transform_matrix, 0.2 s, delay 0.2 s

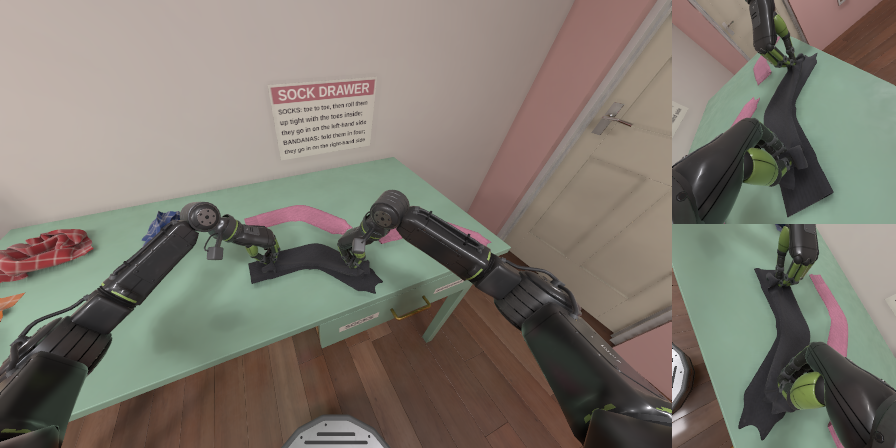R 490 -54 236, -13 -19 -97, 56 80 -23, 0, tips 16 51 119, 18 57 126, 3 52 124, -12 49 122, -28 51 109. L 518 202 218, 1 0 -100, -39 92 -1, 0, tips 16 -48 121, 16 -61 126, 4 -54 125, -12 -50 122, -28 -52 109. Base. Head 0 42. Camera 107 1 737, 74 0 -67, 0 -100 0
right matrix: -0.819 0.558 -0.133 0.490 0.573 0.798 -0.185 -0.054 0.003 -0.228 -0.974 0.236; gripper: 0.000; thumb: 0.016 0.051 0.119; index: 0.018 0.057 0.126; middle: 0.003 0.052 0.124; ring: -0.012 0.049 0.122; little: -0.028 0.051 0.109
left matrix: -0.921 -0.390 0.010 0.518 -0.390 0.921 -0.001 0.202 -0.009 -0.005 -1.000 0.218; gripper: 0.000; thumb: 0.016 -0.048 0.121; index: 0.016 -0.061 0.126; middle: 0.004 -0.054 0.125; ring: -0.012 -0.050 0.122; little: -0.028 -0.052 0.109
base: 0.000 0.000 0.000
head: 0.000 0.733

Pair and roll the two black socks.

right matrix: -0.818 0.518 -0.248 0.482 0.575 0.741 -0.348 -0.061 0.004 -0.427 -0.904 0.238; thumb: 0.019 0.070 0.109; index: 0.019 0.037 0.117; middle: 0.004 0.047 0.121; ring: -0.012 0.050 0.122; little: -0.028 0.052 0.109
left matrix: -0.921 -0.390 0.009 0.514 -0.390 0.921 0.000 0.204 -0.008 -0.004 -1.000 0.221; thumb: 0.019 -0.070 0.109; index: 0.020 -0.039 0.117; middle: 0.004 -0.047 0.121
